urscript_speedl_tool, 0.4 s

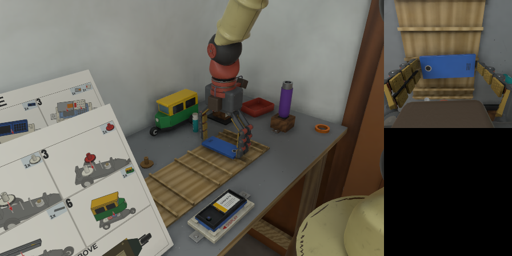R 71 467 720, 0 100 0, -74 0 67, 123. Camera 492, -2 49 87, 100 3 0

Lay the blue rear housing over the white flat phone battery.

speedl(in_tool([0.000, 0.000, 0.000, 0.00, 0.00, 0.00]), a=5)
rq_move(47)
